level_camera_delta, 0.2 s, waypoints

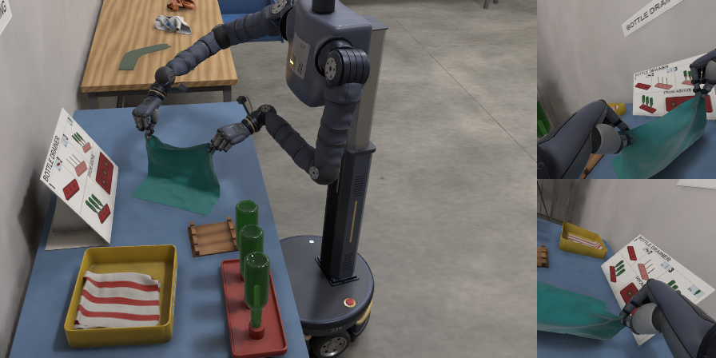R -396 1002 1641, -1 95 -31, -55 -26 -79, 0, tips 9 41 125, 17 48 125, 7 45 63, -10 43 56, -22 41 51. L -170 1003 1562, -64 76 -14, 47 52 71, 0, tips 12 -43 125, 16 -54 126, 6 -45 63, -10 -43 56, -22 -41 51. Base. Camera 1163, 1 58 81, 100 -2 0

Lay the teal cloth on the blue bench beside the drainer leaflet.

R509525525500500500500t509529488i505476488m500500500r500500500l500500500 L509525524501501499500t506472488i506528486m500500500r500500500l501500500
